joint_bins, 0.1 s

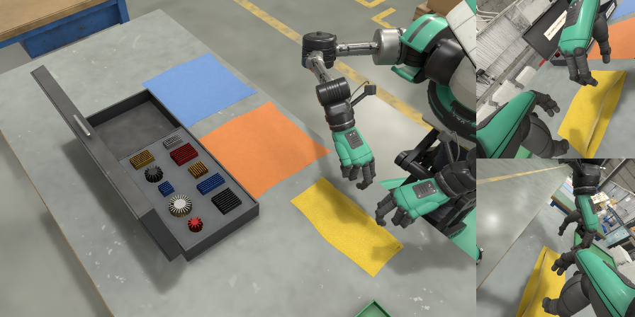R joints 106 39 -69 94 107 -77 -27, 540 -44 126, 0 0 -100, 13 99 0, 50, tips 15 14 125, 24 80 126, 6 79 126, -10 41 66, -21 39 59. L joints 135 55 -102 116 84 -57 37, 560 104 127, 10 -4 -99, -86 49 -11, 50, tips 15 -14 125, 24 -79 126, 7 -80 125, -10 -40 66, -22 -39 60. Torso joints 119. Base. Camera 1171 340 1003, -38 -52 -76, -79 61 -2

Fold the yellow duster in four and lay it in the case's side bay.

127 127 128 127 128 128 124 132 128 128 128 128 128 128 128 128 128 128 128 128 128 128 128 123 123 130 117 139 129 108 134 128 128 128 128 128 128 128 128 128 128 128 128 128 128 128 128 128 128 128
